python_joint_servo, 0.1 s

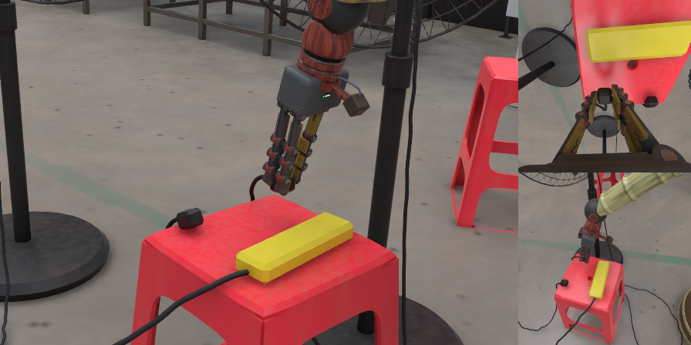R joints 0 57 28 45 -1 35 3, 865 -3 539, 26 -1 -97, 3 100 0, 29. Torso joints 13. Camera 211 810 962, 61 -70 -38, -74 -67 5
arm.servo_j([0.000, 0.995, 0.489, 0.778, -0.018, 0.615, 0.046])
arm.gripper.move(0.029)
torso.move(0.013)

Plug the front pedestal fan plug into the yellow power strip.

arm.servo_j([-0.013, 0.823, 0.604, 0.942, -0.022, 0.484, 0.055])
arm.gripper.move(0.000)
